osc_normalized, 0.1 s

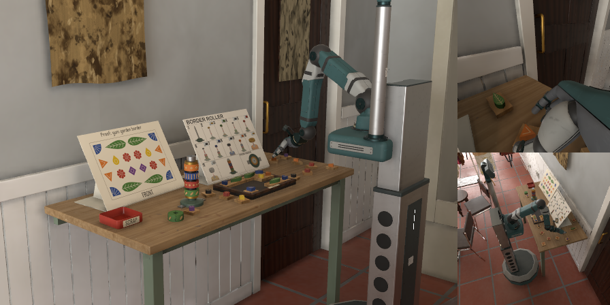R 604 -108 45, 60 37 -71, 53 -85 0, 35, tips 15 12 124, 15 81 125, 6 44 74. Base. Camera -993 2074 674, 64 -74 -23, -75 -66 0

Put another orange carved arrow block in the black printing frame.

[-0.001, -0.001, 0.031, 0.000, 0.000, 0.000, 0.26, 0.000, 0.000, 0.000, 0.000, 0.000, 0.000, 0.000, 0.000, 0.000, 0.000, 0.000, 0.000]
